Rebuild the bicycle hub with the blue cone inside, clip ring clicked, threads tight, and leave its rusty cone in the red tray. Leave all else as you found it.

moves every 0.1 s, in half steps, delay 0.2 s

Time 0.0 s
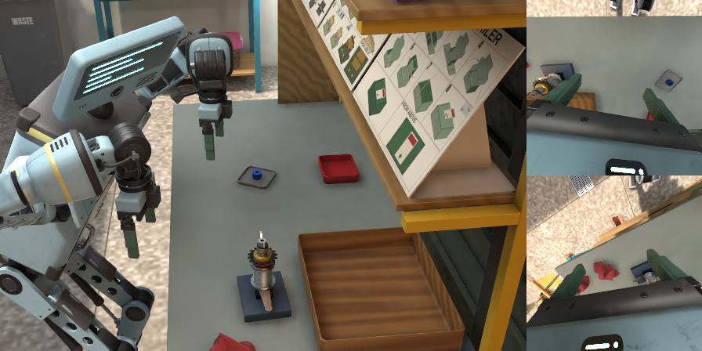C532 R434703509499600500514500599110e363666485 L467698595499600500513500599110e454661669

hold
B500498498
B501494492
B503487483
B504481475
B505475468
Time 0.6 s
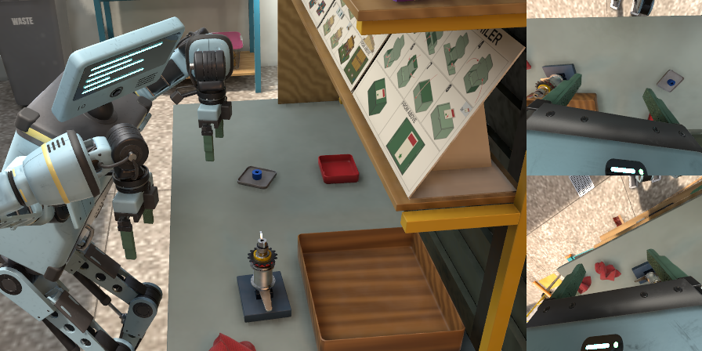C532 R431703506499600499516501599110e360666483 L466698591499600500516500599110e456661665

B506471462
B506467458
B506465455
B506464454
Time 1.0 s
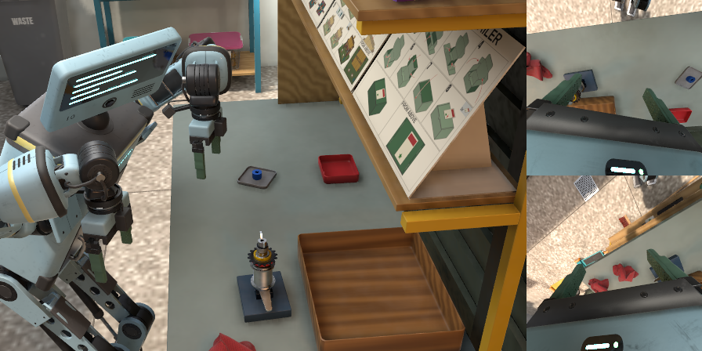C532 R419703486499600500527501596110e346666471 L463698567499600500526500596110e460661642

B506465454
B506467457
B506470461
B505474466
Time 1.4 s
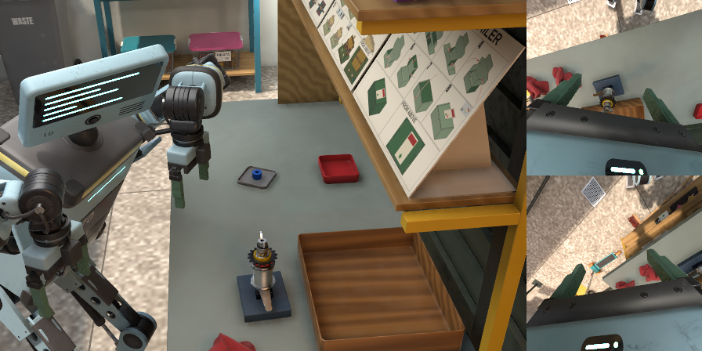C532 R400703464499600500539500592110e325666460 L455698538499600501539500592110e462661613

B504479472
B503485479
B502491487
hold
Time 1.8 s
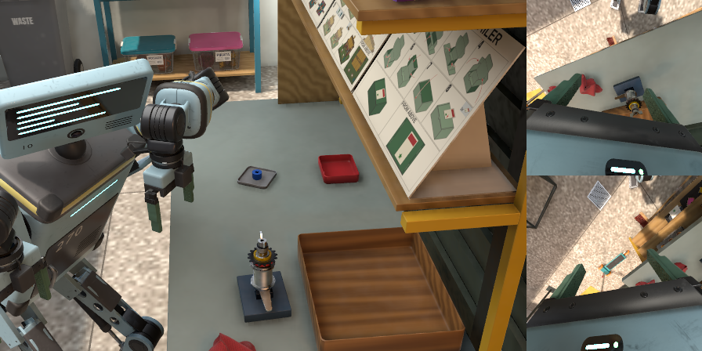C532 R386704451499600500547500588110e312666454 L447698520500600501547499588110e462661594

hold
hold
hold
hold
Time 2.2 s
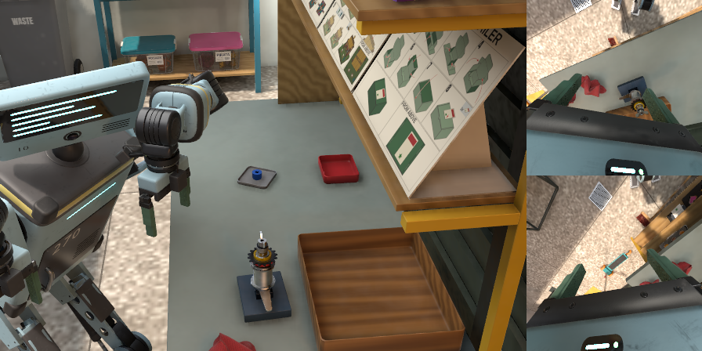C532 R385703451499600500548501588110e311666453 L447698520499600501548500588110e462661593

hold
hold
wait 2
R497502496500502500500
R494504490501508498500
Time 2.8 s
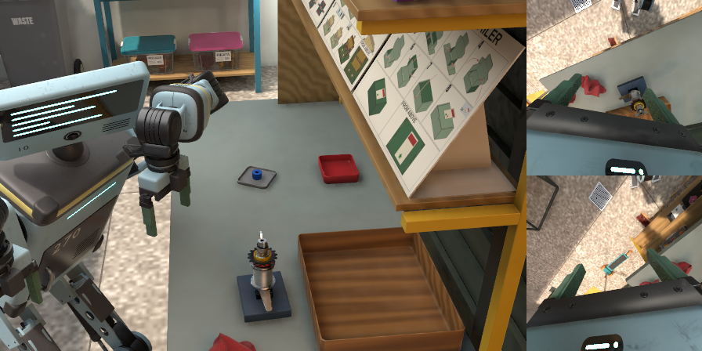C532 R385703451499600500548500588110e311666453 L447698519499600501548500588110e462661593

R490508484501514494500
R486514478502518492500
R484522473503524493500
R486528469504528491500
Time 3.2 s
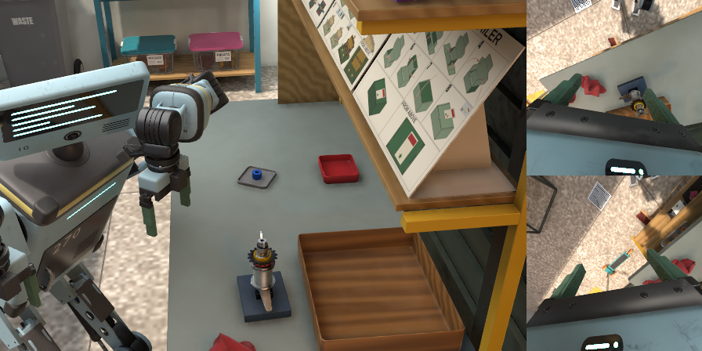C532 R383705447503600501556498583110e308671452 L447698519499600501548500588110e462661593

R489532468505530489500
R494538471508532488500
R502544472508532488500
R513550477510532489500e503582475
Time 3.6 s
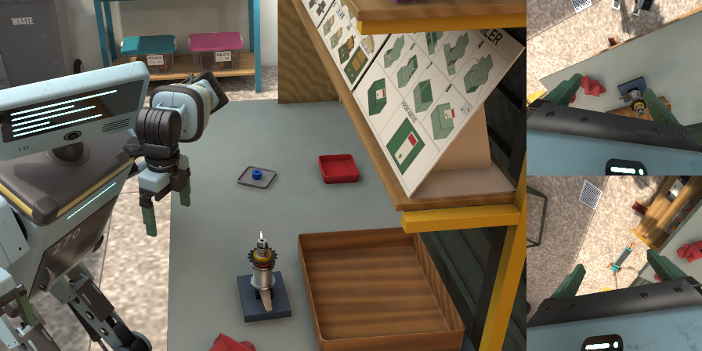C532 R381711442510599503570491571110e303684448 L447698519499600501548500588110e462661593

R525550485509530491500e516586472
R537548491509526491500e530582470
R547544498508524493500e538578476
R556538507506522492500e551568473
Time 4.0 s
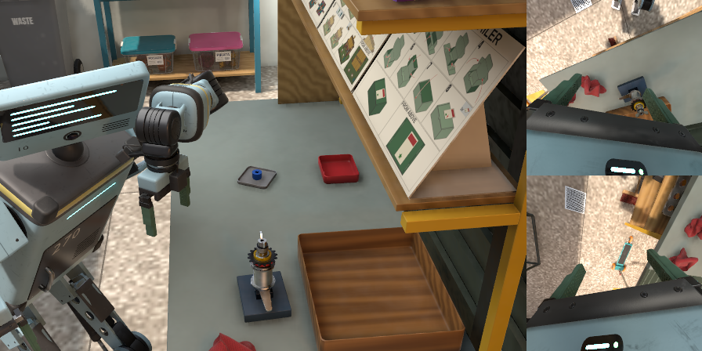C532 R385721438519598507583481552110e306702442 L447698519499600501548500588110e462661593

R562530514505518494500e558556477
R566522519503514495500e563544479
R566514520501512494500e566534483
R560508522500510496500e560526487
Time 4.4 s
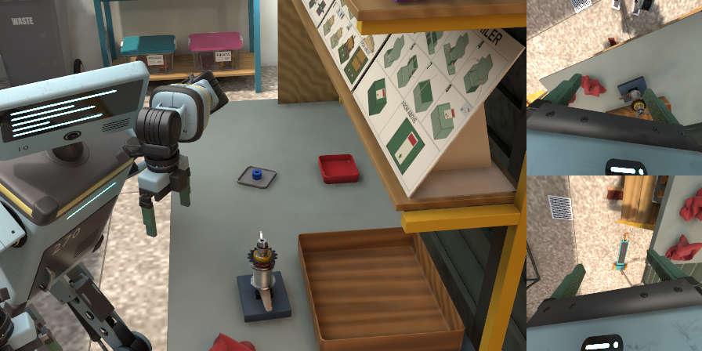C532 R398729440525597508589474538110e319715437 L447698519499600501548500588110e462661593

R553504523498508495500e554516490
R545500522497506496500e546510493
R536500517499504497500e536506495
R525498512499502497500
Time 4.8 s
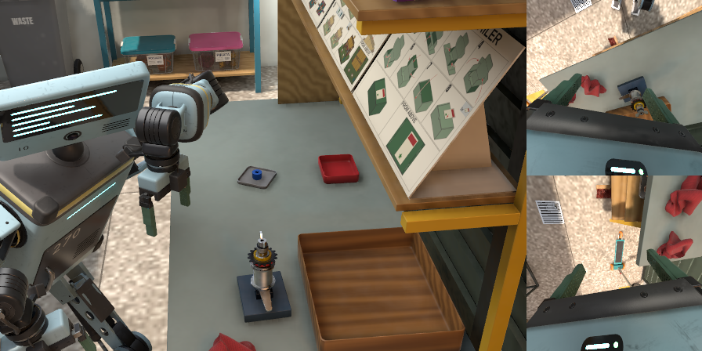C532 R410730445529596505590471532110e331719435 L447698519499600501548500588110e462661593

R513500506
hold
hold
R505498503496492498500 L510502503500488500497
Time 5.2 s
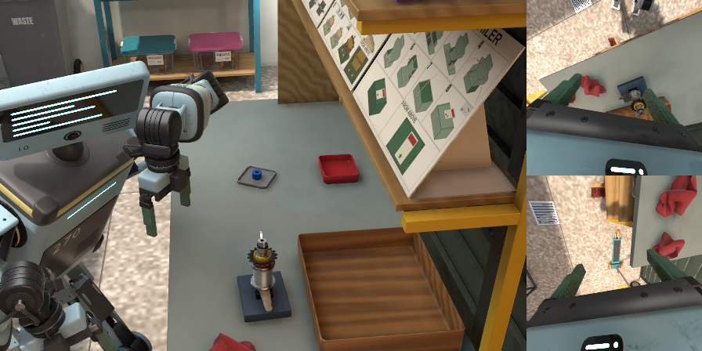C532 R415730447530595504590470531110e334720435 L447698519499600501548500588110e462661593

R513496506494478495497 L522508506500472500489
R525494512486458491500 L540514510500448500500
R535492515479442488495 L557520514500428500490
R542490518473430483500 L571522519498412499500e514498531
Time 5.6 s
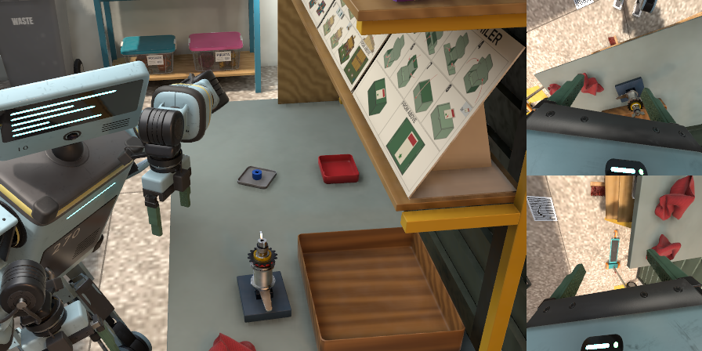C532 R416730448532595504586469542107e336721434 L450699520499600501535499594099e463661595

R548490521469422481497 L575524520498404499489e511496532
R548488521467420482500 L575524520500400500500e511498528
R548488521464422483497 L576526521500398500490e511500523
R548490521462424482500 L576526521498400499500e511502523
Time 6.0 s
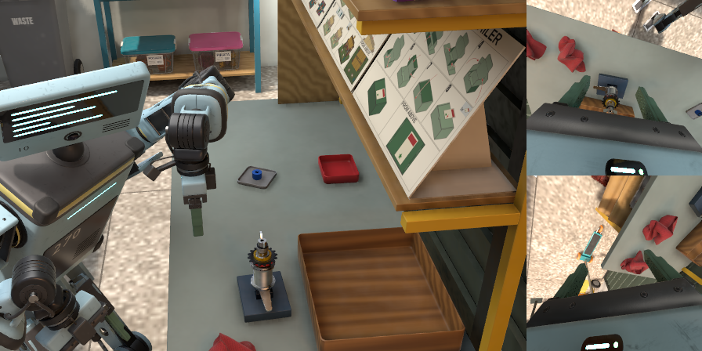C532 R427727453542591505540476588101e344723435 L467705525500600501460499592078e466661601

R547490523460424481497 L576526521498400499491e509504518
R548488521459424480500 L576524521498402499500e507502512
R548488521457426479497 L573524519498404499493e507504508
R548490521454428480500 L564520515500418500500e505506504
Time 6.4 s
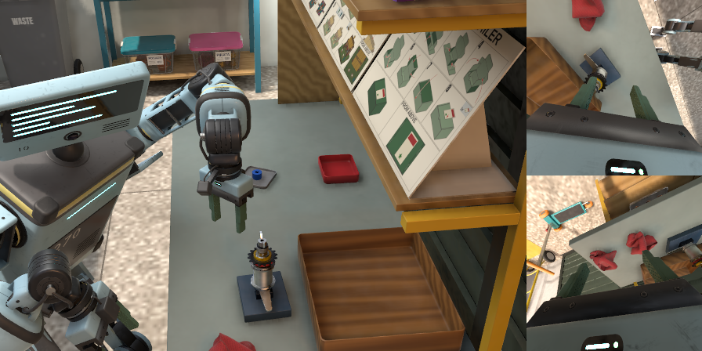C532 R436725457550586506490499599095e351725435 L481710529500600500412500548059e468662605

R548490521451430481500 L551518514500434500500
R548488521450430478500 L533512509500454500500
R545486522449430478495 L522508506500472500500
R546488520446432478500 L510502503498488499500
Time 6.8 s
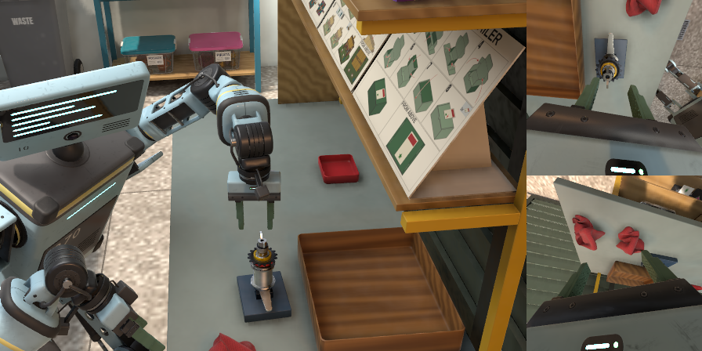C532 R446723461559581507443535575092e357726436 L494714532500600500400500493052e469663605

R548488521445436480497 L502502501498496499497
R548488521443438479500e522494504 L500500500500500500497
R548486521442436479497
R546488520440438478500
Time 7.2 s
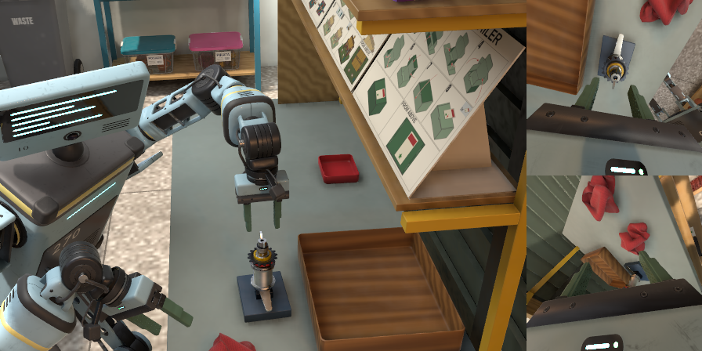C532 R457720466567574508426564521084e363725438 L496715533500600499401500484049e469663606

R545488522438440477497
R546488520437444479500
R548488521435444478497
R547488523433446477500
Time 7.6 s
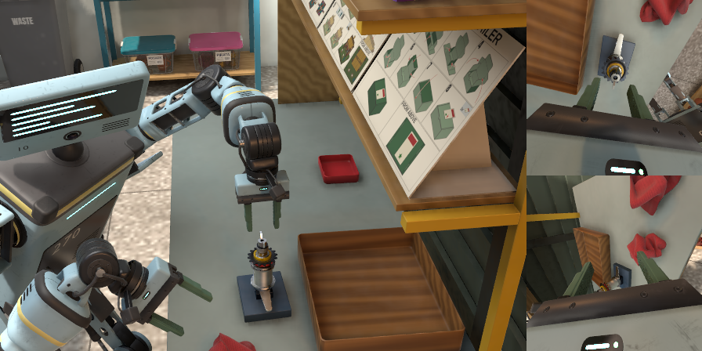C532 R468717471575565509446569451078e368724439 L496715533500600500401500485049e469663606

R546488520433448477497
R544488519433450479500
R544486519433454479500
R538488518441462480500
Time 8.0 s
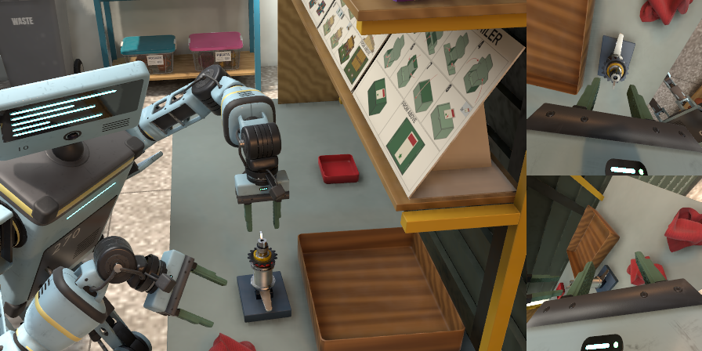C532 R477715475581558510479544413072e374723441 L496715533500600500401500485049e469663606

R529492514452470484500
R520494510468480489500
R513496506481488493497
R505498503491494496497
